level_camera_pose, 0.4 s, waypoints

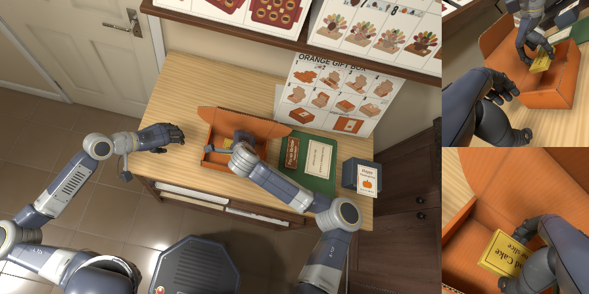R 133 860 321, 0 100 0, 21 0 98, 55, tips 15 11 124, 24 81 125, 7 81 125, -10 43 56, -22 42 51. L -86 814 306, 39 90 17, -84 43 -35, 53, tips 15 -13 125, 21 -81 125, 4 -81 125, -13 -81 122, -28 -84 109. Base. Camera 1876, 9 93 35, 100 -9 0
R533715330500600500521500598055t500500500i500500500m500500500r500500500l500500500 L478703326539590517416543465053t500500500i500500500m500500500r500500500l500500500 B500500500

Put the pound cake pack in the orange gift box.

R534724332501600501521499598040t501513498i499493499m500494499l501499501 L478703326539591517416542465053t500499500m500501499l500501500
